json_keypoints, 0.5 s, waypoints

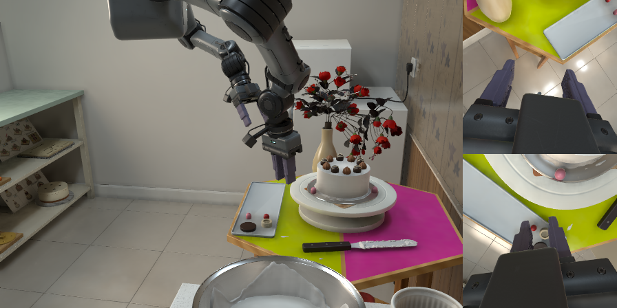R 332 -243 125, 13 9 -99, 56 -83 0, 26. L 299 110 183, 32 -53 -78, -85 -52 0, 70. Base. Camera 150 -1261 553, 4 94 -33, 100 -5 -3
{"right": {"points": [315.8, -253.0, 243.7, 318.9, -223.5, 125.1, 344.8, -261.7, 125.3]}, "left": {"points": [260.2, 173.7, 277.3, 260.4, 86.7, 183.1, 337.6, 133.7, 183.1]}, "base": [0.0, 0.0, 0.000]}

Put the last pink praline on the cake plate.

{"right": {"points": [243.5, -256.2, 199.5, 230.0, -229.9, 80.9, 272.4, -248.1, 81.0]}, "left": {"points": [260.4, 173.6, 277.3, 260.6, 86.6, 183.1, 337.8, 133.7, 183.1]}, "base": [-0.2, 0.0, 0.000]}
